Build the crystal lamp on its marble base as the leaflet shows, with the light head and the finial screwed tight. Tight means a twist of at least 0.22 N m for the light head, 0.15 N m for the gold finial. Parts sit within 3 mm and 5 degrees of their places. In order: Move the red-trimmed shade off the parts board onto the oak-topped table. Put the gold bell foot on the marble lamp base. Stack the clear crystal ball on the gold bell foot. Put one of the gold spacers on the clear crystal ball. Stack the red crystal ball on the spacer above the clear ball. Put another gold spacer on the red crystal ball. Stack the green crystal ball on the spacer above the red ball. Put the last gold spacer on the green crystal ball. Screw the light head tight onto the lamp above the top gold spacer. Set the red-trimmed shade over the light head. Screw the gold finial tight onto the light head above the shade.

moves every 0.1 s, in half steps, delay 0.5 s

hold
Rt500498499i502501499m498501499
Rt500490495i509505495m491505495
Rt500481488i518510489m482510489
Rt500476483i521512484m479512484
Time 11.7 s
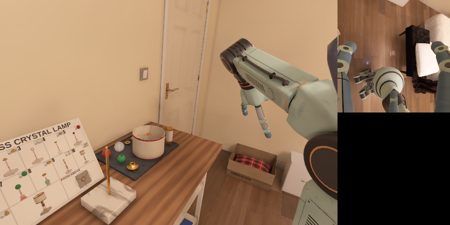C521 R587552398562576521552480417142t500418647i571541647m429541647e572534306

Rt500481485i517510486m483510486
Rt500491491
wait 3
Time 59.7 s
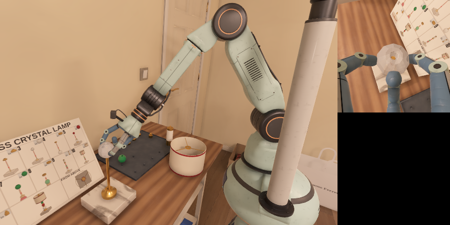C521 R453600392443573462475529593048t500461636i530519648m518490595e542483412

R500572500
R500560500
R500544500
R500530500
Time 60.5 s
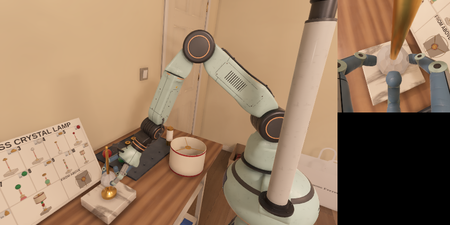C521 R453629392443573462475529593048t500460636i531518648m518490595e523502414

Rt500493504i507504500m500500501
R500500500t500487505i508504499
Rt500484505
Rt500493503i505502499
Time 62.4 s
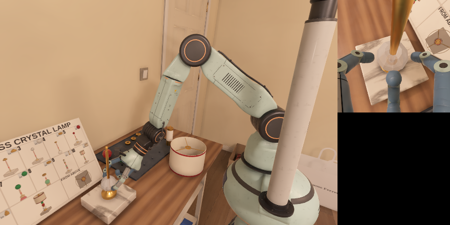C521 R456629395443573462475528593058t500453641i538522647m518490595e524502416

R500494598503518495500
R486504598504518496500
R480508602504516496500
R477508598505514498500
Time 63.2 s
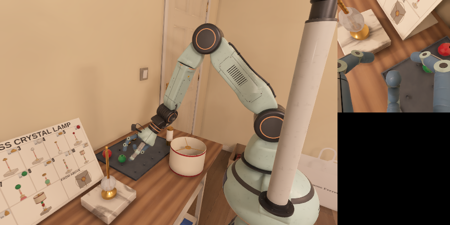C521 R463621432441577476495526596058t500453641i538522647m518490595e535494433

R473510598511514501500
R473510598511512501500
R475512599512512499500
R477516596511514501500
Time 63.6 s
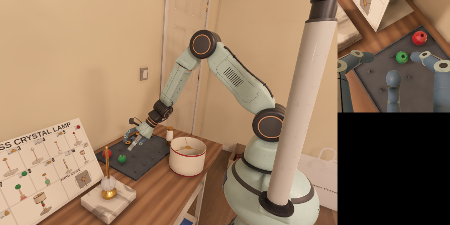C521 R458623454440579485505522597058t500453641i538522647m518490595e535499441

R477522596511512501500
R480532589509510500500
R484542577507510499500
R489542548504508500500
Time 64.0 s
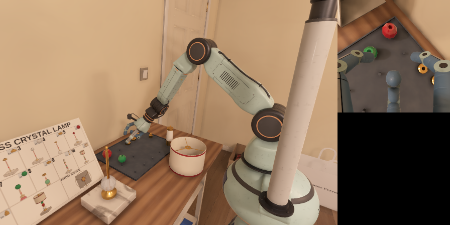C521 R452626476439579497514515598058t500453641i538522647m518490595e533506448

R494536521503504499500
R498526508
R498518504501500498500
R499510502
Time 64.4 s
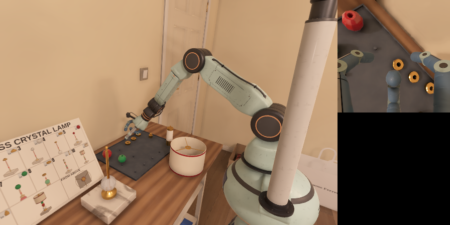C521 R448634497440580507522508597058t500453641i538522647m518490595e531517456

hold
hold
hold
R500522500
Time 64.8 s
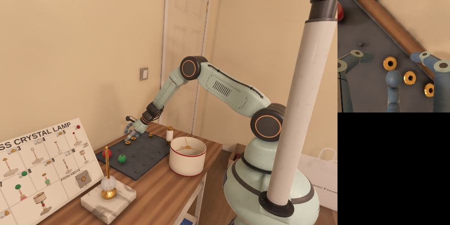C521 R447639499441580508523507597058t500453641i538522647m518490595e529523458

R501542498
R500546500
R498536499
R500522500
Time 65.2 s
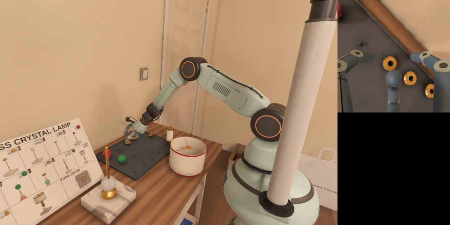C521 R447640499441580508523507597058t500453641i538522647m518490595e529523458

hold
Rt500501499
Rt500500498
Rt500495501i491495500
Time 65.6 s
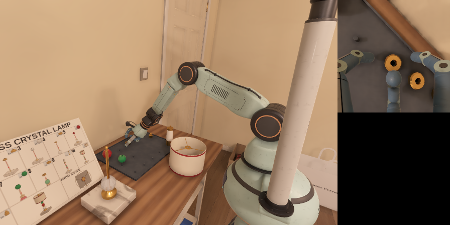C521 R447648498441580508523508597058t500453641i538522647m518490595e527530459

Rt500496502i495497503
Rt500517499i495497503
Rt500519498i494497502
Ri491495500
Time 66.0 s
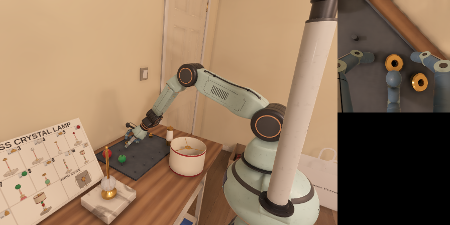C521 R447649498441580508523508597058t500453639i538522647m518490595e527530459

Rt500509498i490494499
Rt500507499i490494499
Rt500508498i490494498
Rt500509498i491494498
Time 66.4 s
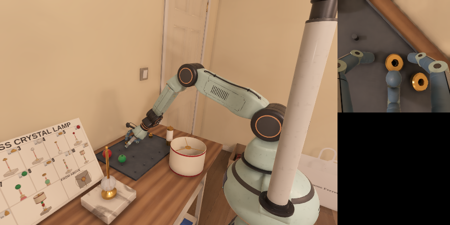C521 R447649498441580507523508597047t500463639i531518649m518490595e527530459

Rt500509497i490494497
Rt500509497i490493496
Rt500507497i489492496
hold
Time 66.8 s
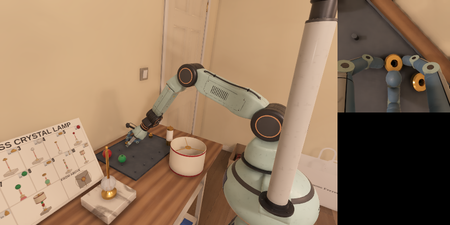C521 R447649498441580508523508597031t500474636i520512649m518490595e527531459

R500498500t500506498
R500484500
R501466498i491490496
R502446492
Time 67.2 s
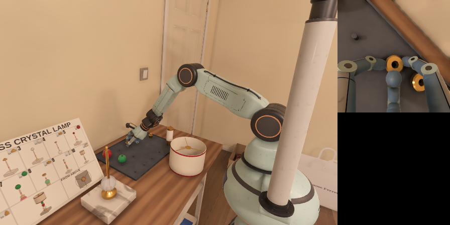C521 R447649498441580508523507597029t500477636i520514649m518490595e527530459

R503434486499498502500
R502442479
R503456477500496500500
R502478483
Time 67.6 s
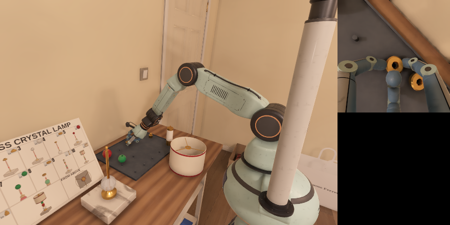C521 R447645498441580508523507597028t500478636i517515649m518490595e528527459

hold
R500500500
hold
R501498498
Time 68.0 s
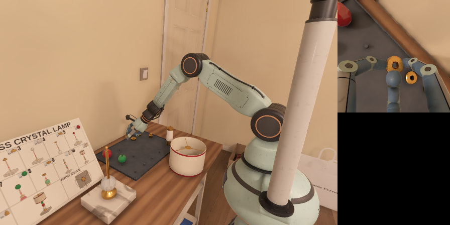C521 R448633494440580507522508597028t500478636i518515649m518490595e531517455

R503484481500498500500
R505466462498494499500
R509452442497492496500
R513446426497490496500
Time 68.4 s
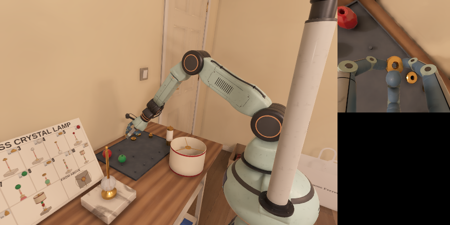C521 R448632494440580507521508597028t500478636i518515649m518490595e531516454

R513446417497488496500
R514446413497486496500
R515448411497484496500
R516450414497484496500
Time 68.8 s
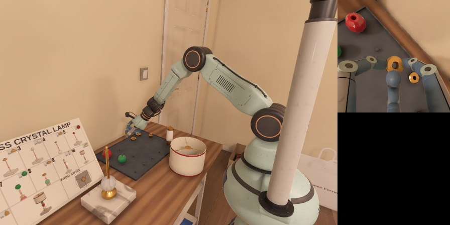C521 R449624484441581503517508598028t500478636i518515649m518490595e533509450

R517450412497484496500
R515452411496484498500
R515452411498484499500
R517452412498484499500
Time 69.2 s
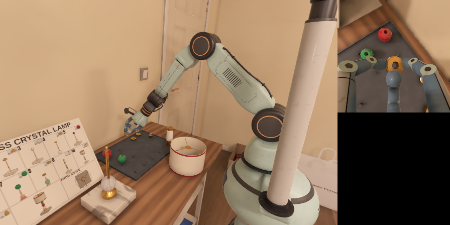C521 R452614467442582497508509599028t500478636i518515649m518490595e537496440

R517450412498482499500
R514452413500480500500
R512454414502480501500
R510454413501482503500
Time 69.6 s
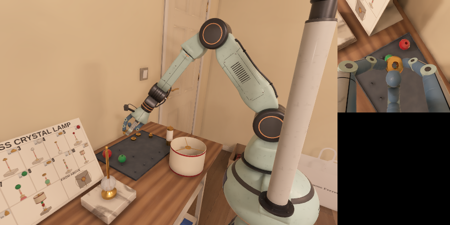C521 R456602446444582489495510599028t500478636i518515649m518490595e544486430

R507454410498480504500
R504458408498478504500
R495468412501480503500
R486476417501480503500
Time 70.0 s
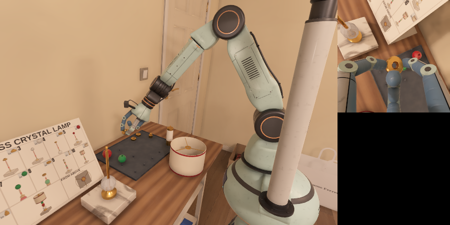C521 R459591426446582482481509598028t500478636i518515649m518490595e552479421

R483490440499484502500
R484498461499490502500
R487502478499494502500
R490504484
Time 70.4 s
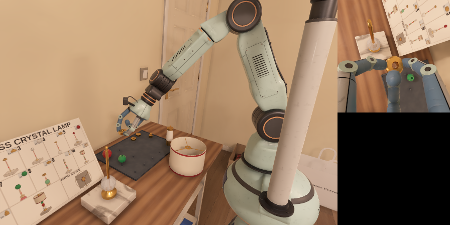C521 R459583407447581475467507594028t500478636i518515649m518490595e557474413

R496502491498498499500
hold
hold
hold
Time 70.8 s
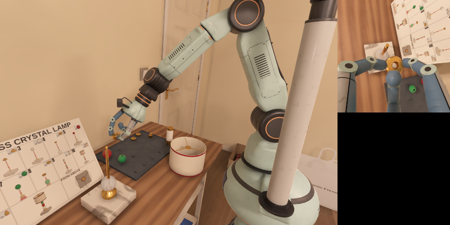C521 R456582398448580471460507592028t500478636i518515649m518490595e555475411

hold
hold
R490500484501500503500
R480500468503500504500
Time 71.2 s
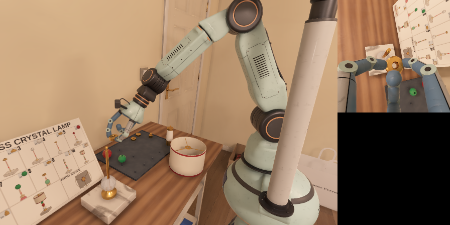C521 R456583398448580470460508591028t500478636i518515649m518490595e555475411

R478506464504500504500
R479514470504500504500
R488518483
R496516496
R500514500
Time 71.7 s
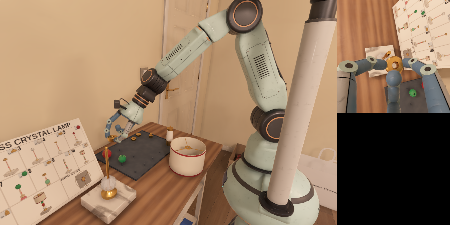C521 R454583394447580471460507591028t500478636i518515649m518490595e554476409

R502514501
hold
R500502500
hold
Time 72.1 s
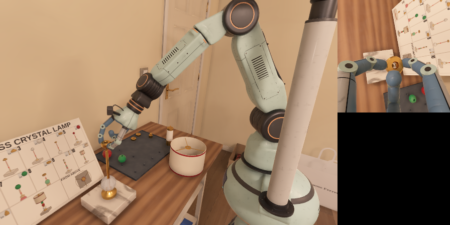C521 R451586390446579473460504591028t500478636i518515649m518490595e550478408

hold
R500514500
R500530500
R500546500
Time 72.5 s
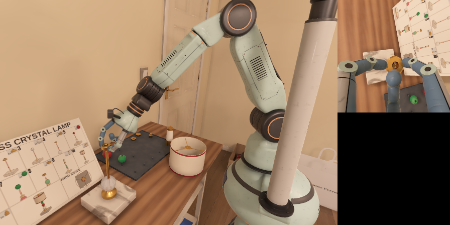C521 R451588390446579472460504591028t500478636i518515649m518490595e549478408

R500556500
R499566502
R499570502
R500570500
R500568500
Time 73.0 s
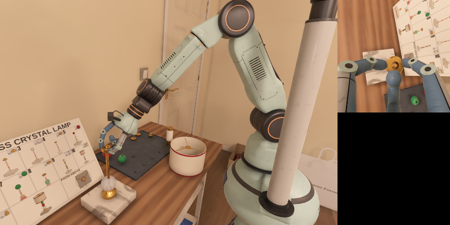C521 R451594390446579472460504591028t500478636i517515649m518490595e545481408

R500554500
R500542500
R500528500
R499520502
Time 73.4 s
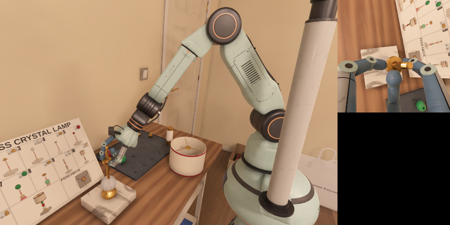C521 R451609390446579472460504591028t500477636i517515649m518490595e536488408

R499510502
hold
R500502500
hold
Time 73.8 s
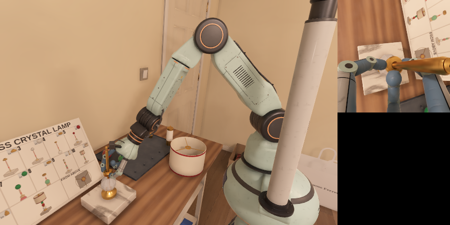C521 R451619390446579472460504591028t500477636i517515649m518490595e530494409

hold
Rt500490501i508505500
Rt500483505i507501499
Rt500482505i508499499
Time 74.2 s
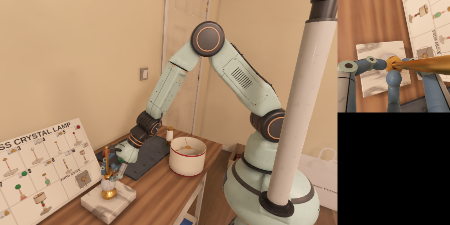C521 R451620390445579472460504591028t500477636i517515649m518490595e529494409

Rt500484503i508499499
Rt500494501i507502499
Rt500499500i507504499
Rt500503500i507505499
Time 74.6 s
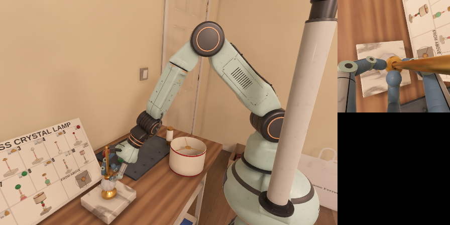C521 R451620390446579472460504591033t500473637i520516649m518490595e529494409

Ri508505499
Rt500502499i507504499
hold
Rt500501499
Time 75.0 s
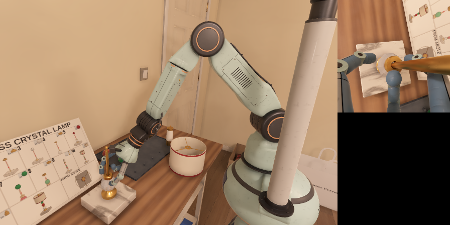C521 R451620390446579472460504591050t500456641i530517648m518490595e529494409

Rt500501499
R501498503
R512492517
R524482532
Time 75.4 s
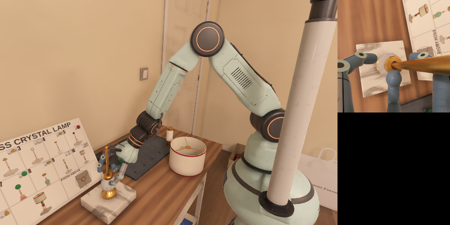C521 R451620390446579472460504591054t500459640i538522646m518490595e529494409

R532466547500502500500
R536456558497506501500
R522464572497514501500
R504478585497522501500
R481498587496524500500
